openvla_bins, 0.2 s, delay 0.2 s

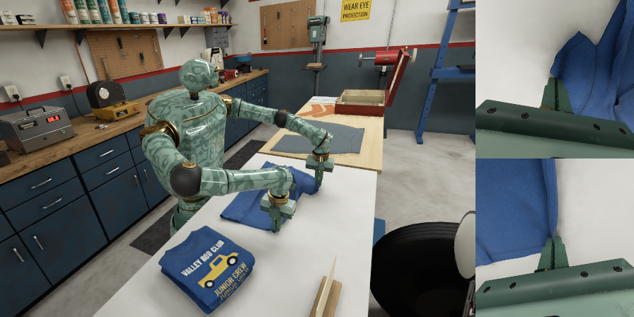R 140 244 858, 4 88 47, 88 19 -44, 3. L 362 107 1076, 8 89 44, -88 -14 46, 3. Base. Camera 631, -8 -89 -45

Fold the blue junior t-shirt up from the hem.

126 125 127 128 128 127 0 123 119 126 128 128 128 0 128 128 128
